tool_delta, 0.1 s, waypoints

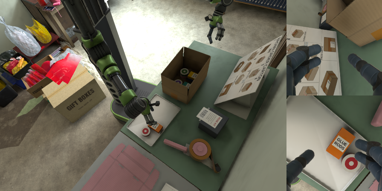R -93 890 427, 27 96 -4, 6 -6 -100, 67, tips 0 -42 145, 12 42 146, -12 42 146. L 317 801 875, -17 43 -89, -46 76 46, 44, tips 0 31 145, 12 -29 146, -12 -30 146. Base. Camera 1007, -14 84 53, 99 16 0

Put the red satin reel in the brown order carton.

R460527521507500492499t500500500i500500500m500500500 L500500500500500499501t500500500i500500500m500500500 B500500500
